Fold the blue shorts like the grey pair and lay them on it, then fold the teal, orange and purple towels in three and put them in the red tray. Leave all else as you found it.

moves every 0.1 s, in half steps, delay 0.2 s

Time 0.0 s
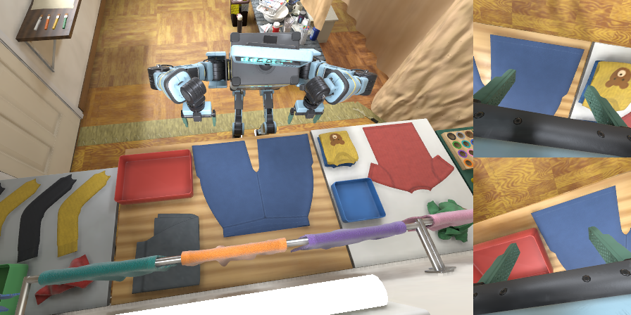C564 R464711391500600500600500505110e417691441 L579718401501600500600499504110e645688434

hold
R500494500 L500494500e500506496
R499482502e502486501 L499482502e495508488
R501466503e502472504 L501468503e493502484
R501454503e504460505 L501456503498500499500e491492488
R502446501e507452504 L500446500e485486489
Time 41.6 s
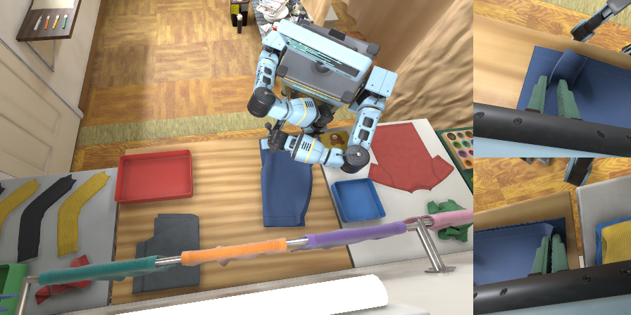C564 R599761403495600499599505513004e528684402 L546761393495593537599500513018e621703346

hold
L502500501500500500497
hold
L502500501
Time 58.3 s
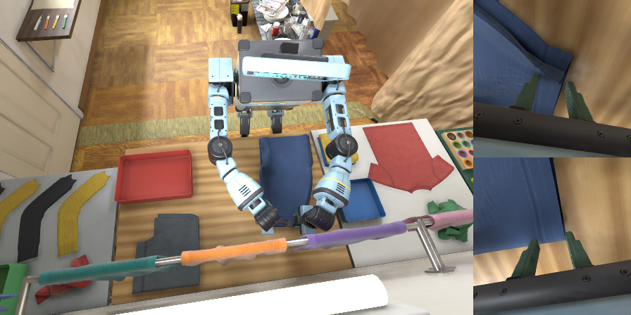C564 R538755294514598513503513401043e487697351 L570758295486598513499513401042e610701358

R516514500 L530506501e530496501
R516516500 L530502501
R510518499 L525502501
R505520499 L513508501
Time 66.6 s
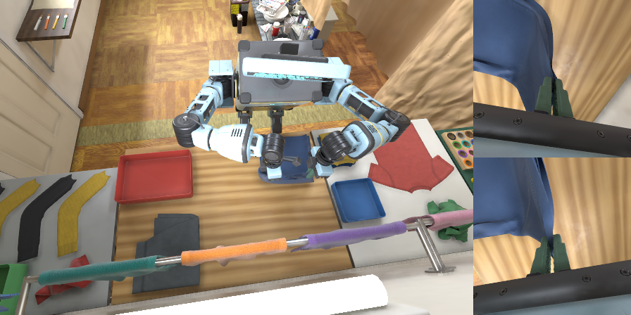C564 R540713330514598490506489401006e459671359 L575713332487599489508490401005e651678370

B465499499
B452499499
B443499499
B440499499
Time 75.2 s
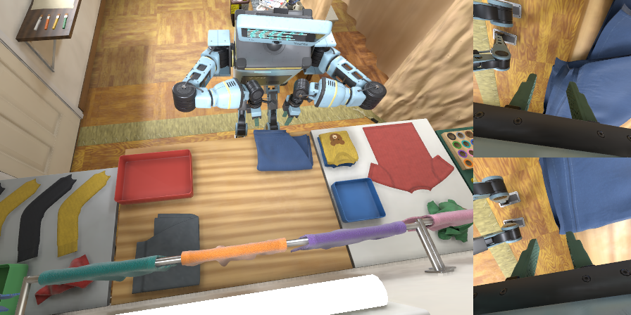C564 R531748423515599492503492400044e448684409 L569747424488599491506492401049e653692421

R479476481502526492500 L495472456503528495500
R476480477504530493500 L496476451501530494504
R476486477505532491500e463496525 L498482448502532492500
R476490477503532490500 L497488450502532492500
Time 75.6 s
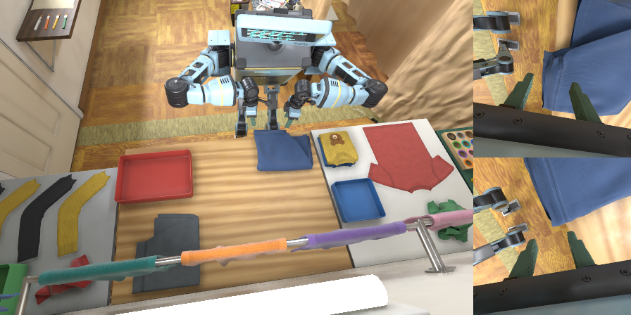C564 R527742420518598491487493401048e440682413 L568740416489599495489494401058e651689420

R481494480502526492500 L496494459503526495500
R487498486502518497503 L496500470502518497500
R493500492501510498500 L500500484499510497500
L501500494498504499503
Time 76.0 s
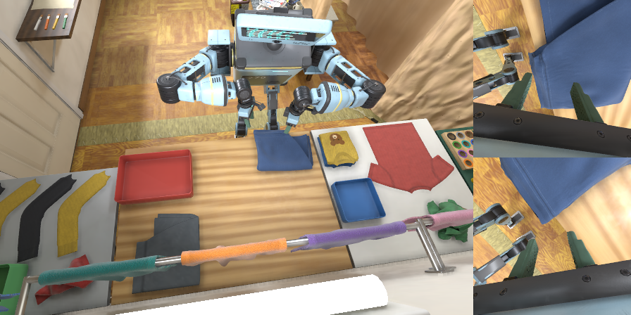C564 R522740415522597490465498406048e432683418 L567737406494600499467497406062e647688418

hold
hold
hold
hold
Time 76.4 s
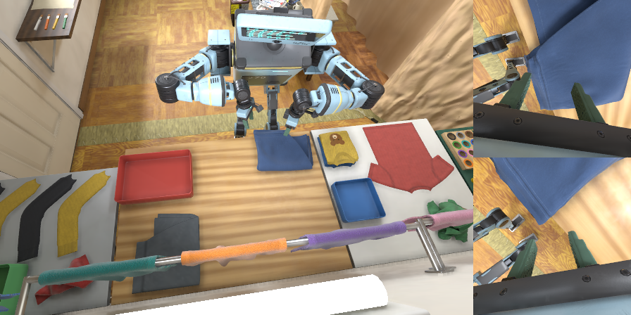C564 R521740414522597489461499408051e431683419 L567737404495600499463497407065e647688417

B504498495
B513493481
B523486463
R496502495 B530481452
B531481452
B524486463
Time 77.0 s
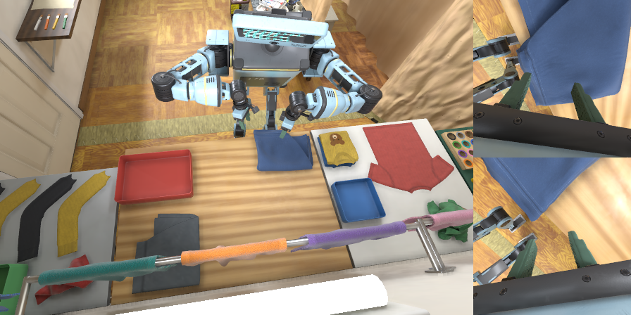C564 R514739411521597488456498410051e424683420 L560737398494600499458497409065e639688407

B511493482
hold
hold
hold
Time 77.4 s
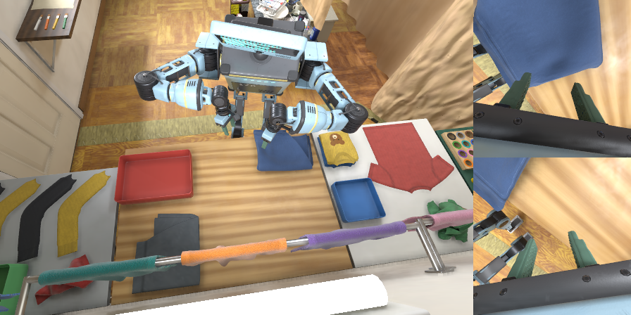C564 R496740403521597486447499415051e409683423 L540738386495600500448498415065e621688386

hold
hold
R500500500
hold
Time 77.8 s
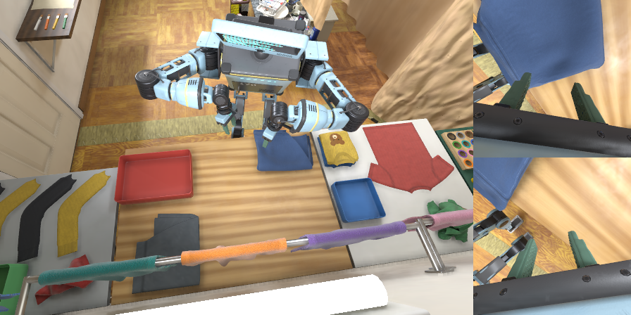C564 R498740404520597486447499415051e410683423 L542737387495600500448497414065e622688387

hold
R501502498501502498500 L499500497500502500500
R502502497503504495500 L498502496503504499500
R503504495505508491500 L497502494503508499500
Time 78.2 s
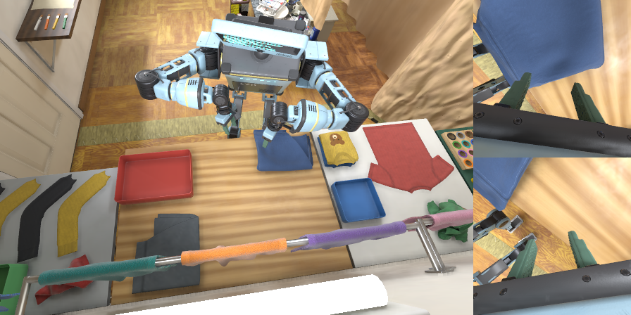C564 R497740404520597486447499415051e410683423 L542737387495600500448497414065e622688387

R505506491506510490500 L497502494503510499500
R506506490505512487500 L496502491505512499500
R509508489506514485500 L495504488505514499500
R509510489508516482500 L495504485505516499500
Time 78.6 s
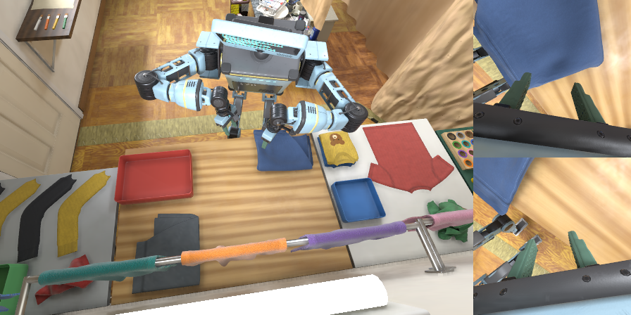C564 R498740403525596488443504418051e408685424 L541738386495600502444499417065e621688387

R508510486511518481500 L493504484506518497500
R509508484511518481500 L493506484508518498500
R509508484509518480500 L495506485508520498500
R509510484509518480500 L495504485505520499500
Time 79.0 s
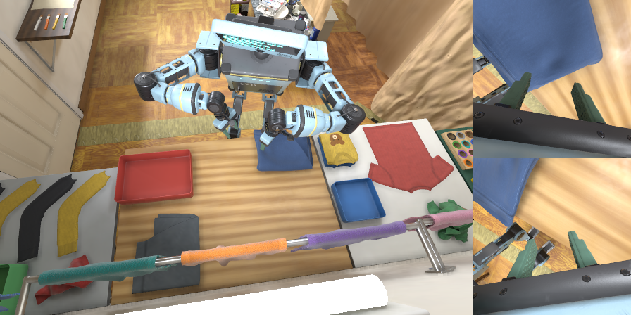C564 R500742400535593490435517426051e406690426 L540738383497600507435504424065e618690386

R508510486509518480500 L493504484505518499500
R509508484509518480500 L493504484505518499500
R509508484511518481500 L495506485508518498500
R509508484511518481500 L495506485508518498500
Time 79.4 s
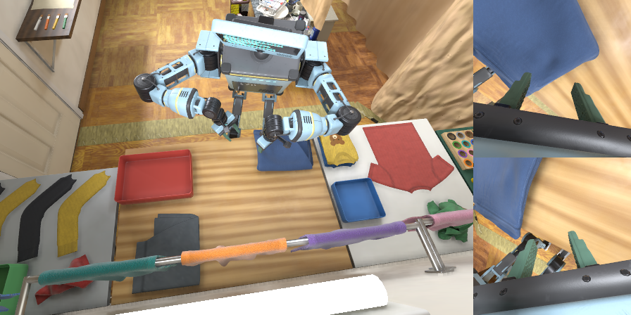C564 R502744397547588491429532437051e403694429 L538740380500599513425508435065e615691385

R509508484509518480500 L494506483506518497500
R509510484509518480500 L493504484505518499500
R507508483509518480500e493516512 L495504485505518499500
R507508483509518480500e493514512 L496504484506518497500
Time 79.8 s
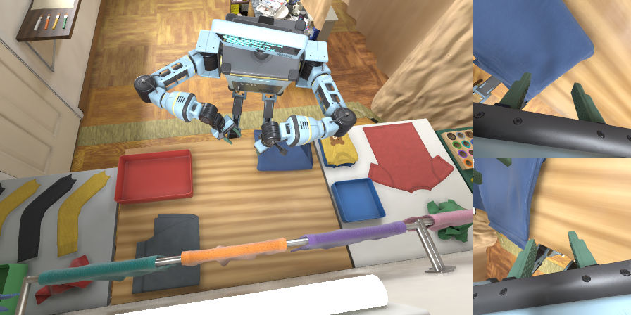C564 R504746394558581491427547450051e401699431 L537741376504598518417513446065e610692384

R507508483511518481500e494516510 L493504484508518498500
R507508483511518481500e498520508 L495504485507518500500
R508508482509518480500e498518508 L495506485505520499500
R509508484508518482500 L496506484506520497500e476496498
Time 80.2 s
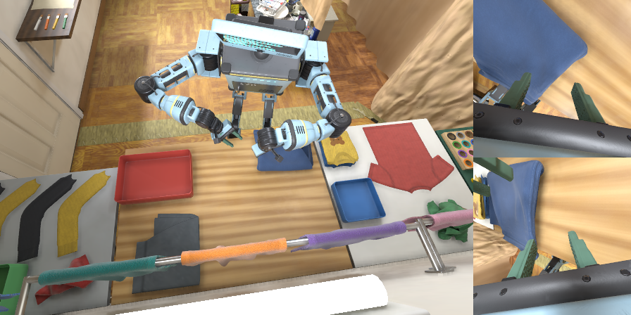C564 R505748390568572488429561464051e400703434 L536742373508597523410517459065e605693383

R507508483508518482500 L493504484506518497500e473484498
R507506483508518482500 L495502485505516499500e479482500
R506506485507516483500 L496502486505514499500e481484501
R504506489508512486500 L498504487505512499500
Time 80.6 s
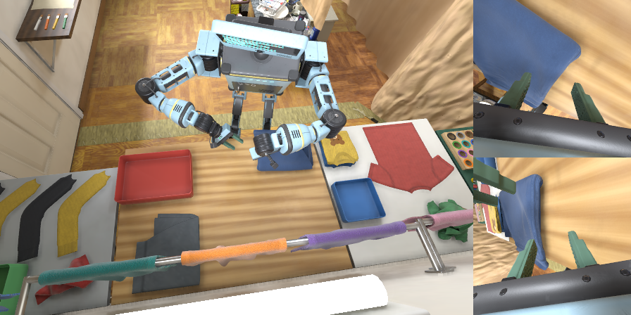C564 R507750386576563483435572478051e400707435 L535743370513596526406520473065e600692382

R503504490507510488500 L494502490503512499500
R502504492505508491500 L497504494503508499500
R501502494503506495500 L499502495503506499500
R502500497
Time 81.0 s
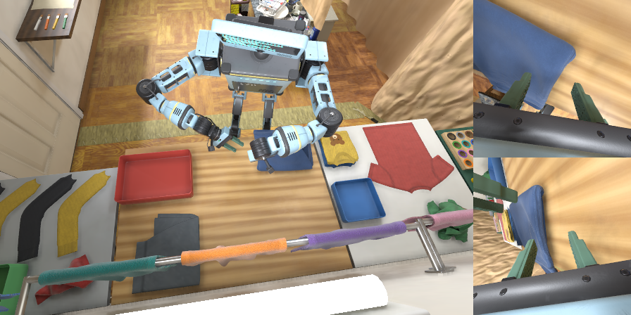C564 R508751384580556479441580489051e399710437 L534743367517594528404522483065e596691382

hold
hold
hold
L502504501
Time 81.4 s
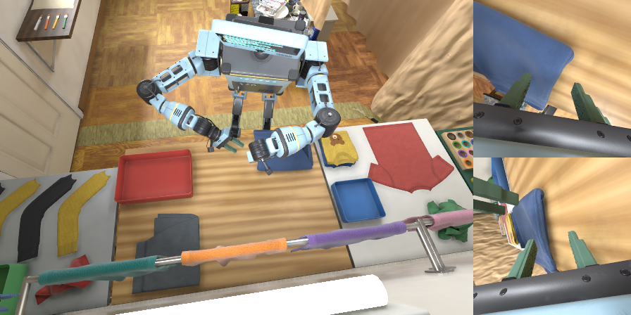C564 R509751383581554477443582492051e399710437 L534744366518594529404523486065e595691382

L505512503500500500496
L507520504
L509524505500500500495
L508528507
L506530506
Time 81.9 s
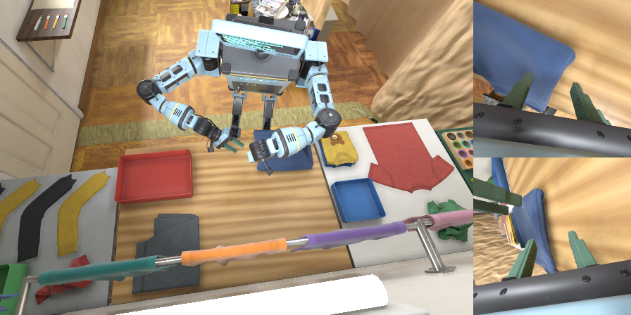C564 R509751383581554477443582492051e399710437 L534746367518594529404522486061e596692382

L503530502
L503528499
L502530501
L502530501
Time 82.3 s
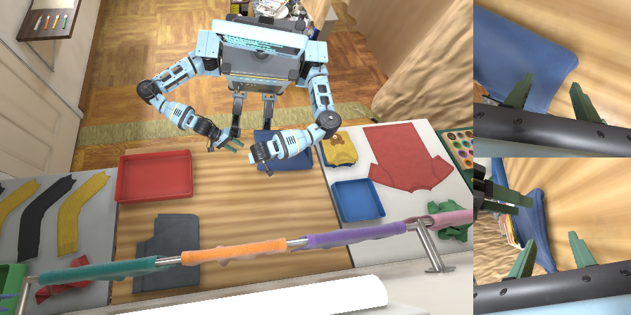C564 R509751383581554477443582492051e399710437 L536752368518594529404522486059e597696382

L500530500e502508501
L501528498
L500522500
L500516500
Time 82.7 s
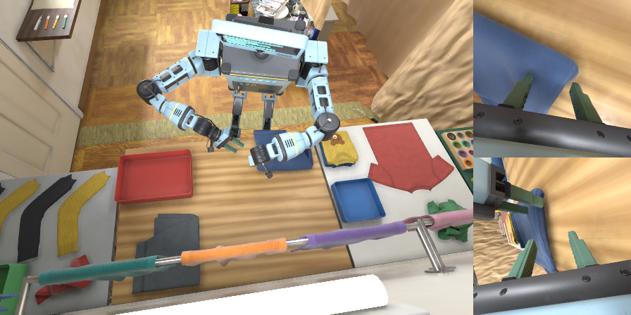C564 R509751383581554478443582492051e399710437 L536759368518594529404522486059e597699382

L500508500
hold
hold
hold
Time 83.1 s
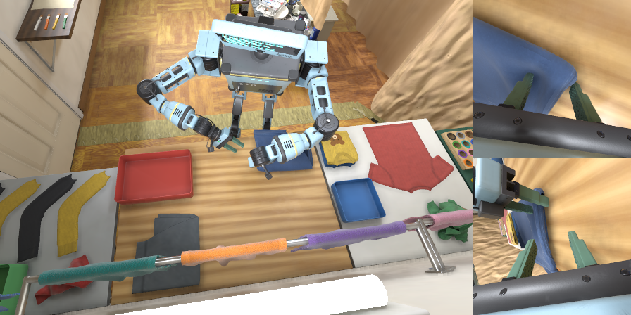C564 R509751383581554477443582492051e399710437 L536761368517594529403522486059e597700382

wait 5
L502504501499500497495
L503504499
L504504500502500497489
L509502501
L508502502500500496492
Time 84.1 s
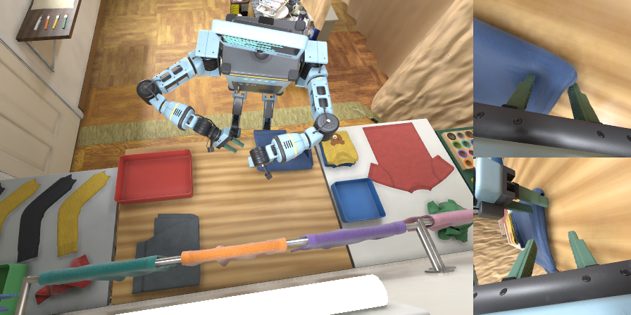C564 R509751383581554477443582492051e399710437 L536762368518594528404523486049e597700382

L508502502
L506500501500500496496
L506500501
L506500501501500498494
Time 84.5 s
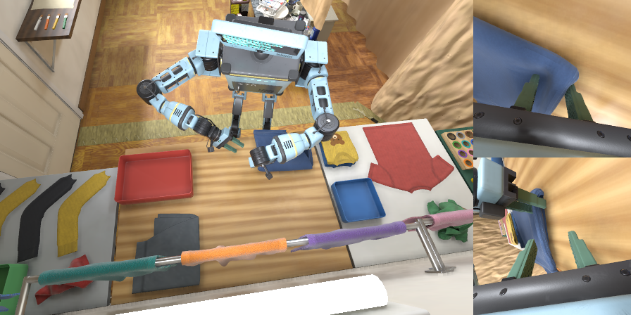C564 R509751383581554477443582492051e399710437 L538762368520594529404525486038e597700382

L506498501501500498500
L506498501499500497495
L504498500499500497500
L504500500502500497495
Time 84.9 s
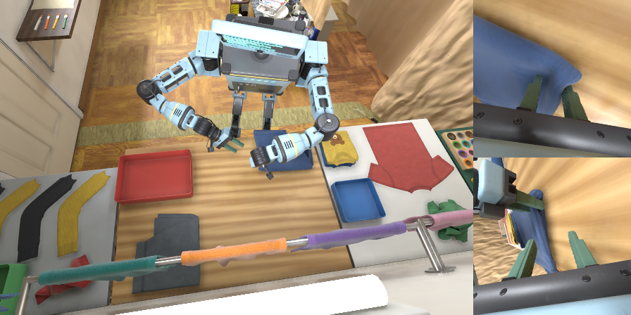C564 R509751383581554477443582492051e399710437 L539761368522593529405526486027e598700382

L504500500
L506500501499500497494
L506498501499500497500
L506498501501500498494
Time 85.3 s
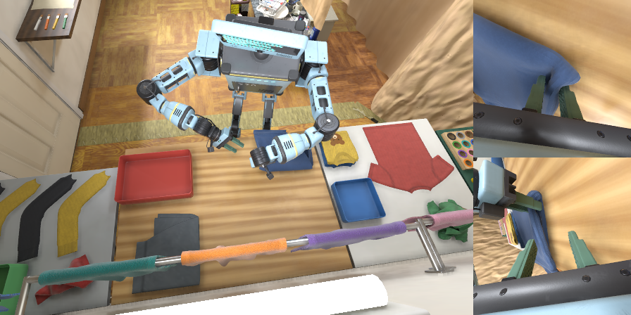C564 R509751383581554477443582492051e399710437 L540761368524592530405529487018e598700382

L506500501501500498500
L506500501499500497492
L504500500499500497492
L503500499501500498493
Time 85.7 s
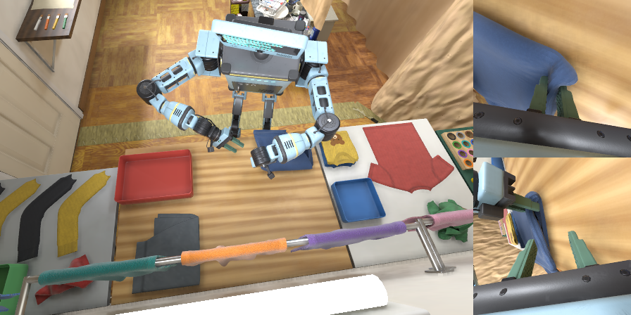C564 R509751383581554477443582492051e399710437 L541761369525592530406530487013e598700382

L503502499500500500493
L502502501500500500493
hold
hold
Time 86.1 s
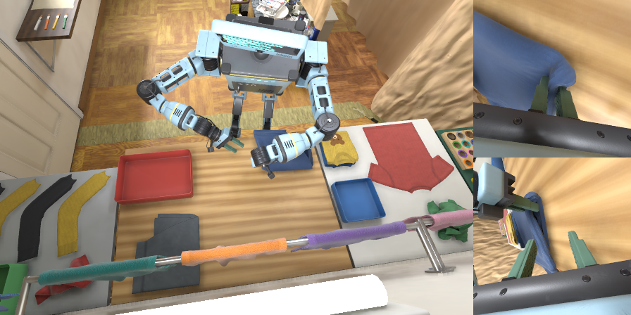C564 R509751383581554477443582492051e399710437 L542761369526592529406531487013e598699382

L500496500499500502500
L502490501500500504500
L504482500499500506500
L504476500499500506500
L503472502500500507500
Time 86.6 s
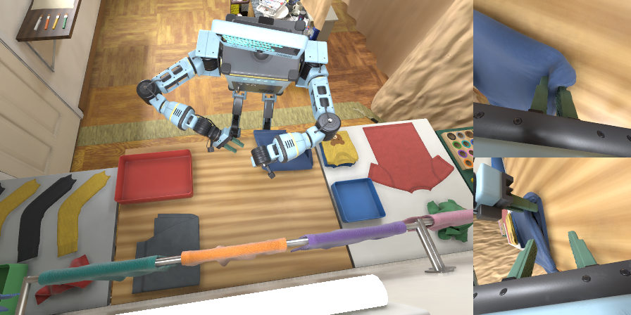C564 R509751383581554478443582492051e399710437 L542760369525592529405530487013e599699382

L503472502500500507500e521482503
L504472500499500509500
L504472500498500508500
R500502500 L503472502498500508500
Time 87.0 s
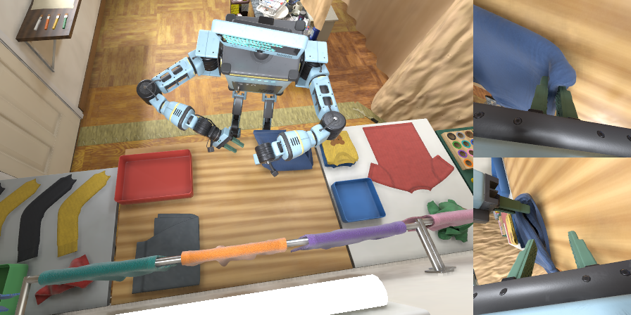C564 R509751383581554477443582492051e399710437 L543754369520594529404525487013e603696383

L503470502499500509500
L503470502499500509500
L504474500500498507500
L503480499500498504500
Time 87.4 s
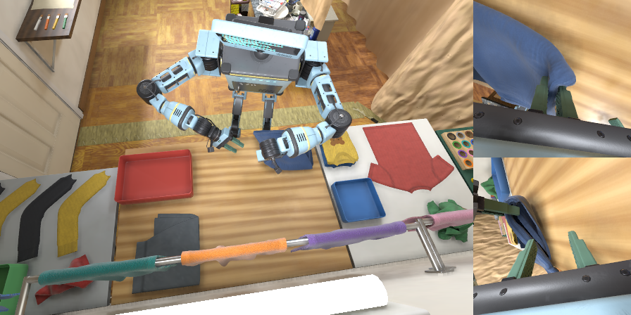C564 R509751383581554477443582492051e400710437 L544748369514595528403518487013e608694383

L502486501500500504500
L500492500
L500496500
hold
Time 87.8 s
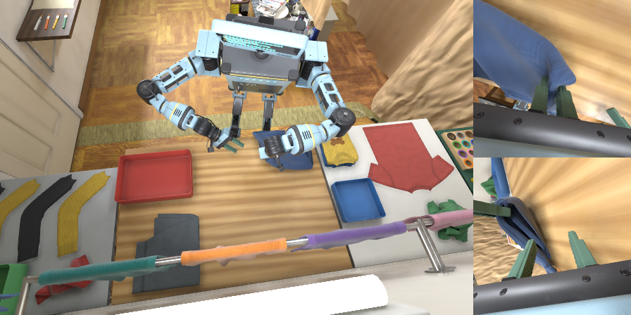C564 R509751383581554477443582492051e400710437 L544744370510596528402514486013e611692384

hold
hold
R504500500
R511500502500500500506
R517502503
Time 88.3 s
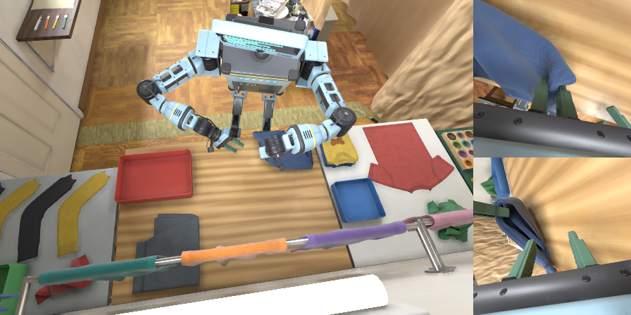C564 R509751383581554477443582492051e400710437 L544743370509596528402514486013e611692384

R520502502500500500507
R526502503
R530502504498502499507
R534502506
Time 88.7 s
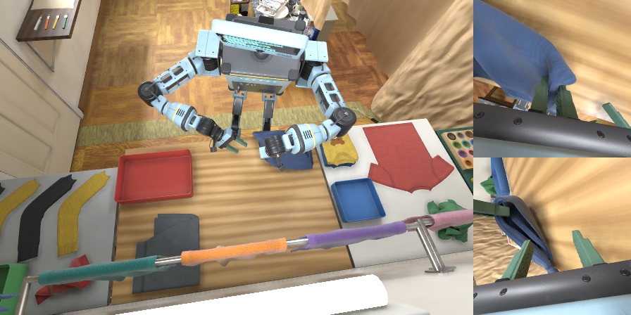C564 R512751383581554478443582492063e401711434 L544743370509596528402514486013e611692384

R534502506500500500507
R535502504
R535502504500500500507
R536502505
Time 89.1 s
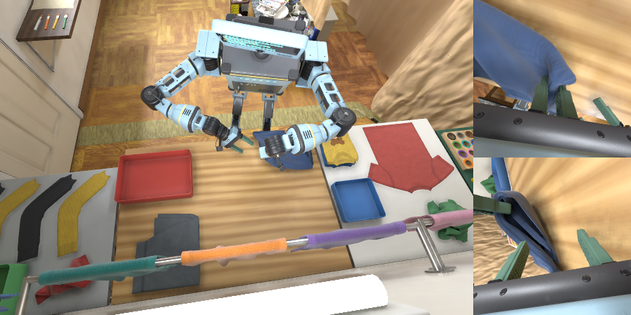C564 R520752384581554477443582492077e405712430 L544743370509596528402514486013e611692384

R535502507500500500505e523506476
R534502506e525508477
R535500504
R535500504
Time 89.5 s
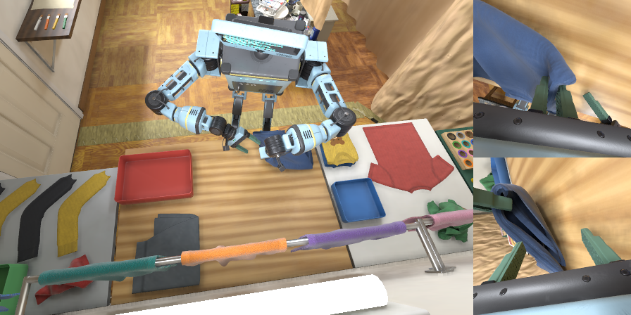C564 R527752386581554477443582492089e410715425 L544743370510596528402514486013e611692384

R535502504
R536502505
R535502507
R535502507
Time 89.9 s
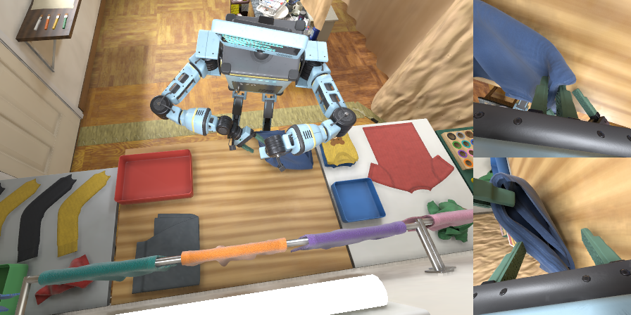C564 R535752386581554477443582492089e415718421 L544743370510596528402514486013e611692384

R536502505e529512482
R537502503e532510481
R535502504
R530502504
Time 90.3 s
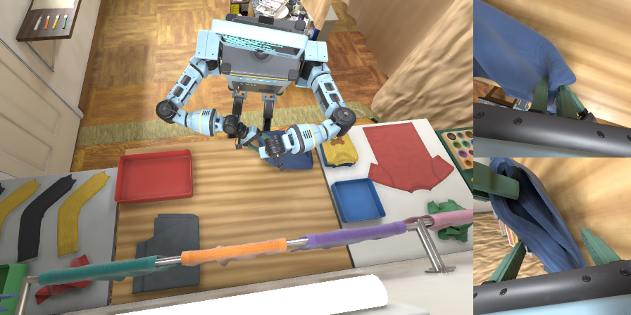C564 R542752388581554477443582492088e421722417 L544743370510596528402514486013e611692384

R526502503
R520504502
R513504501
R509504501
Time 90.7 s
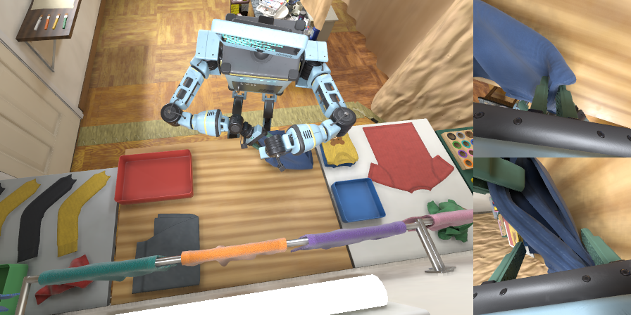C564 R548752389581554477443582492088e427724414 L544743370509596528402514486013e611692384

hold
hold
hold
R504502505
R507500508501500498497
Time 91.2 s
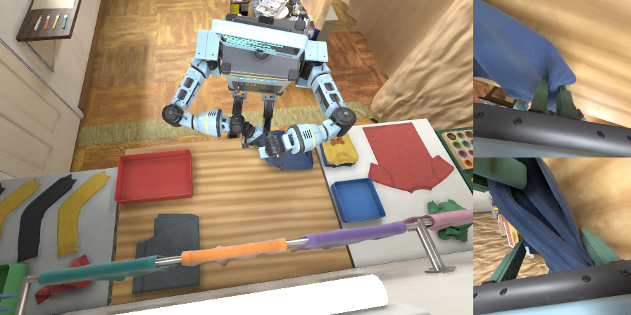C564 R549752389580555477442581492088e428725414 L544743370510596528402514486013e611692384

R505498515
R503496518499500497496
R501498519
R499500518500500500497e498502503
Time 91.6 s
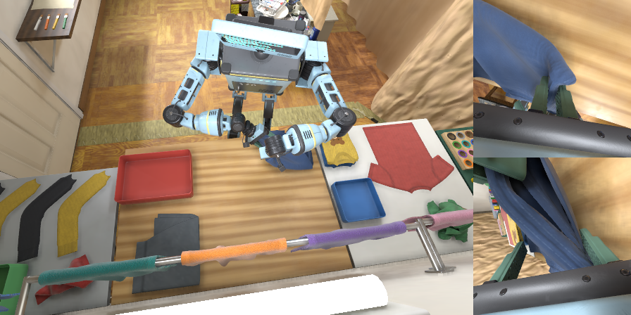C564 R550752391581554477443582492082e429726414 L544743370509596528402514486013e611692384

R499500518e497500501
R502500517e498506503
R500502516e500508504
R500500512
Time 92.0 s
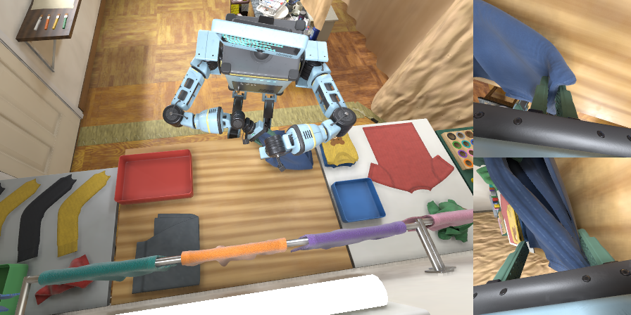C564 R550752395581554477443582492079e429727415 L544743370509596528402514486013e611692384

R499502506
R501500503501500498497
R500500500
R500500500500500500500
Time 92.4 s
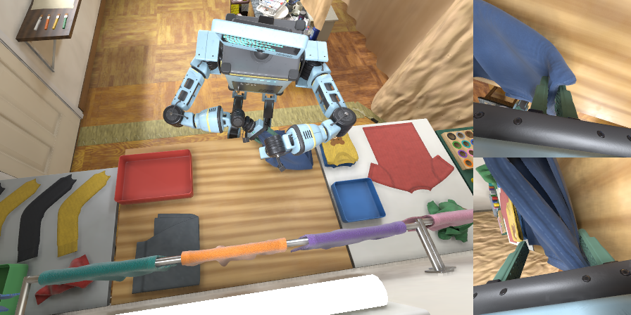C564 R550752397581554477443582492079e428728415 L544743370509596528402514486013e611692384

hold
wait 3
R503500499500500500492
R500504500
R496508500500500500483
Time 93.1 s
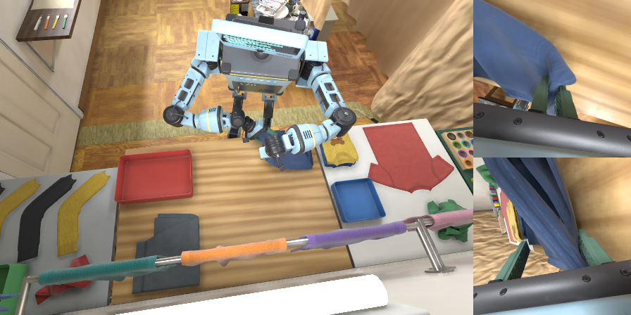C564 R550752397581554477443582492076e428728416 L544743370509596528402514486013e611692384

R494508499
R494508499500500500491
R494508499
R494510499500500500491
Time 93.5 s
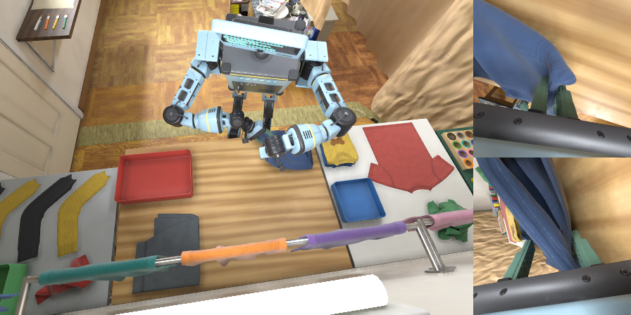C564 R549754397581554477443582492052e428729416 L544743370509596528402514486013e611692384

R494510499
R494508499500500500491
R494508499
R495508501500500500490
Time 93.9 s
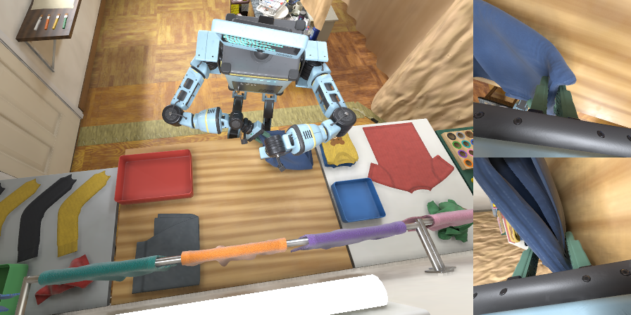C564 R548755396581554477443582492034e427730417 L544743370509596528402514486013e611692384

R495508501
R496508500500500500490
R494510499500500500490
R494510499500500500493
